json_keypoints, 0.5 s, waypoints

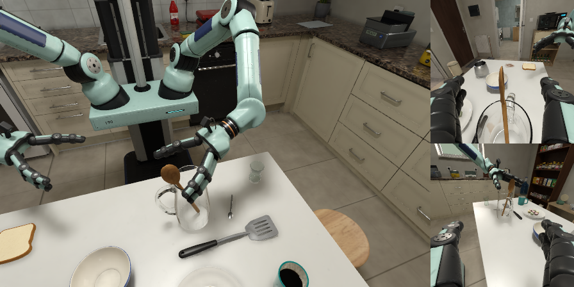R 550 -270 232, 38 88 -29, 91 -40 -3, 152, tips 0 -92 177, 15 90 178, -15 90 178. L 730 39 260, 28 -90 -34, -96 -29 -2, 152, tips 0 91 178, 15 -88 179, -15 -90 179. Camera 1151 3 720, -71 25 -66, 32 95 2
{"right": {"points": [504.9, -375.3, 266.6, 471.5, -235.1, 234.0, 629.1, -304.6, 229.0], "thumb": [0.0, -91.8, 176.7], "index": [15.2, 90.1, 178.2], "middle": [-15.2, 90.1, 178.2]}, "left": {"points": [696.7, 147.0, 301.0, 647.6, 14.3, 258.7, 812.5, 63.9, 262.3], "thumb": [0.0, 90.8, 177.7], "index": [15.2, -88.4, 179.3], "middle": [-15.2, -89.5, 178.6]}}

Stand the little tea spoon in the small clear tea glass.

{"right": {"points": [504.8, -375.2, 266.8, 471.3, -235.1, 234.1, 629.0, -304.5, 229.2]}, "left": {"points": [677.6, 185.7, 313.9, 645.1, 56.5, 265.4, 787.2, 107.6, 269.2], "thumb": [0.0, 77.0, 176.9], "index": [15.2, -74.1, 178.5], "middle": [-15.2, -74.8, 178.5]}}
